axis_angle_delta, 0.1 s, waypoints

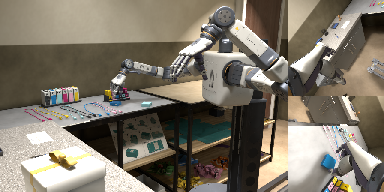R 590 -409 70, 16 -11 -98, 56 83 0, 44, tips 15 6 125, 15 87 125, 7 43 74, -10 40 66, -21 39 60. L 420 460 315, 0 0 -100, -100 0 0, 96, tips 15 12 123, 21 -106 124, 4 -106 125, -13 -107 122, -28 -104 102. Base. Camera 753 1340 458, -19 -96 -22, -98 19 0

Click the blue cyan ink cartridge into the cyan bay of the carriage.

right position: -0.2 0.1 -0.8; rotation: -0.24 -0.53 -0.81 0.6; gripper: 4.4; thumb: 0.0 0.0 0.0; index: 0.0 0.0 0.0; middle: 0.0 0.0 0.0; ring: 0.0 0.1 -0.1; little: -0.1 0.1 -0.2
left position: 0.0 0.0 0.0
base: 0.0 0.0 0.0
